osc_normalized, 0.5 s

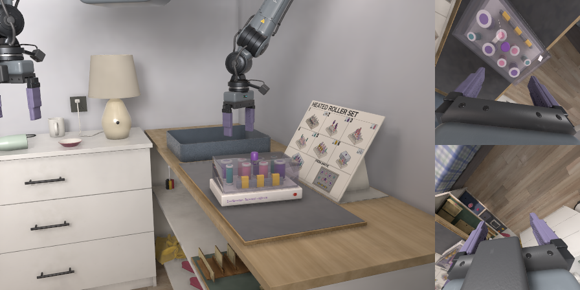R 531 -56 332, 0 0 -100, 0 -100 0, 94. L 96 402 221, 0 0 -100, 86 -52 0, 94. Base. Camera 1366 611 484, -95 -21 -24, -21 98 -1

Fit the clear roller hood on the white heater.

[0.000, 0.000, 0.000, 0.000, 0.000, 0.000, -1.00, -0.008, -0.029, 0.012, 0.000, 0.000, 0.000, -0.99, 0.000, 0.000, 0.000]
